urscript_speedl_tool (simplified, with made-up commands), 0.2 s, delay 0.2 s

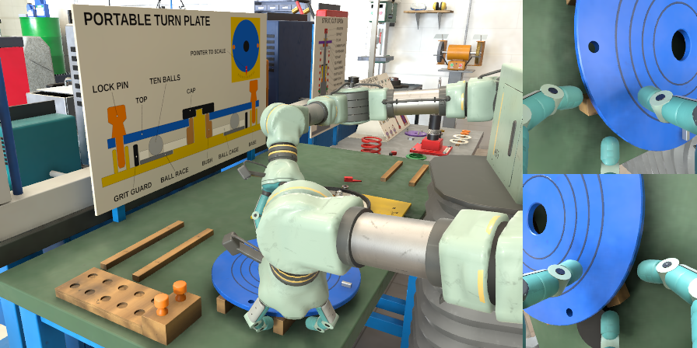R 45 388 802, 0 82 -57, 1 57 82, 55, tips 0 -35 147, 31 18 147, -31 18 147. L 42 387 558, 1 82 58, 1 -58 82, 55, tips 0 36 147, 30 -17 146, -30 -17 146. Base. Camera 424, 0 31 95, 100 -1 0

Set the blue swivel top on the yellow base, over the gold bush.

right: speedl(in_tool([0.001, -0.013, 0.014, 0.00, 0.00, 0.00]), a=5)
right: rq_move(157)
right: set_thumb([0.000, 0.000, 0.000])
right: set_index([0.000, 0.000, 0.000])
right: set_middle([0.000, 0.000, 0.000])
left: speedl(in_tool([-0.002, 0.013, 0.012, 0.00, 0.00, 0.00]), a=5)
left: rq_move(156)
left: set_thumb([0.000, 0.000, 0.000])
left: set_index([0.000, 0.000, 0.000])
left: set_middle([0.000, 0.000, 0.000])
set_base([0.000, 0.000, 0.00])
